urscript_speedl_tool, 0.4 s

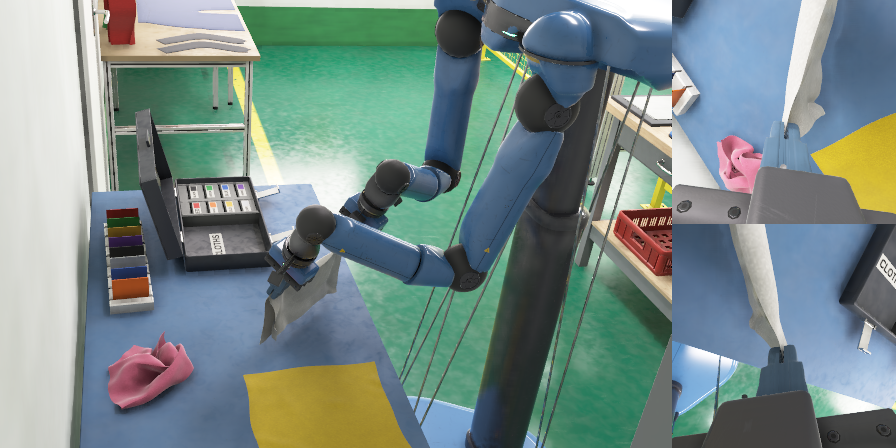R 93 947 1557, -39 90 19, -74 -43 52, 2. L -50 945 1351, -32 90 30, 74 43 -52, 2. Base. Camera 1102, 4 50 87, 100 -8 0

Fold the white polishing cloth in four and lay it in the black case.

speedl(in_tool([0.000, -0.076, 0.014, 0.06, 0.01, -0.01]), a=5) # right
rq_move(247) # right
speedl(in_tool([-0.001, 0.077, 0.016, -0.06, 0.02, -0.02]), a=5) # left
rq_move(247) # left
set_base([0.000, 0.000, 0.000])
